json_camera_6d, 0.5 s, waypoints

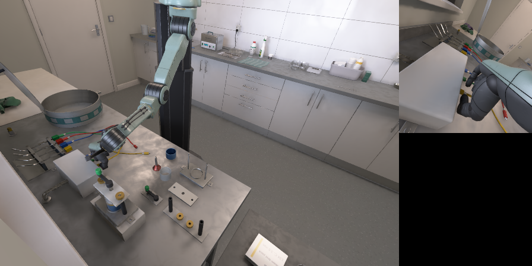R -471 144 918, -19 78 59, -71 -53 47, 14, tips 22 34 128, 23 80 131, 8 52 89, -13 48 79. Base. Camera 745, 7 -80 -59
{"arm": {"position": [-0.471, 0.144, 0.918], "rotation": [-0.677, 0.329, -0.658, -0.710, -0.527, 0.467], "gripper": 0.014, "thumb": [0.022, 0.034, 0.128], "index": [0.023, 0.080, 0.131], "middle": [0.008, 0.052, 0.089], "ring": [-0.013, 0.048, 0.079]}, "base": [0.000, 0.000, 0.000]}

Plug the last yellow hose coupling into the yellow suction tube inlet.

{"arm": {"position": [-0.454, 0.123, 0.916], "rotation": [-0.488, 0.453, -0.746, -0.864, -0.371, 0.340], "gripper": 0.013, "thumb": [0.021, 0.033, 0.128], "index": [0.023, 0.079, 0.131], "middle": [0.008, 0.053, 0.089], "ring": [-0.013, 0.048, 0.080]}, "base": [0.000, 0.000, 0.001]}
